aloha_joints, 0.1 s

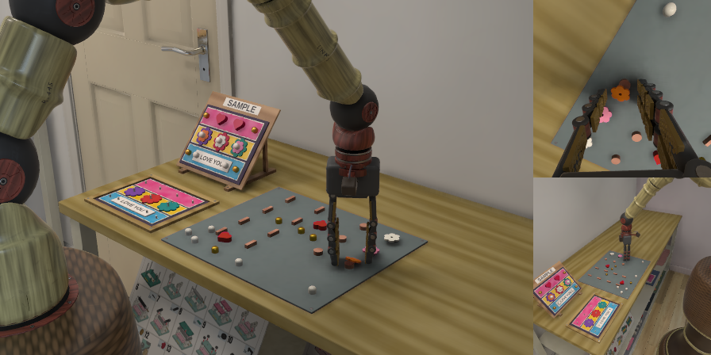R joints -18 32 31 80 0 37 -45, 626 195 25, 0 0 -100, -89 45 0, 47. Torso joints 253. Base. Camera 83 -966 716, 29 87 -39, 95 -32 -3
[-0.314, 0.565, 0.542, 1.390, 0.003, 0.637, -0.788, 0.36, 0.253, 0.000, 0.000, 0.000]

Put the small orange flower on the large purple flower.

[-0.316, 0.571, 0.546, 1.388, 0.003, 0.628, -0.787, 0.36, 0.253, 0.000, 0.000, 0.000]
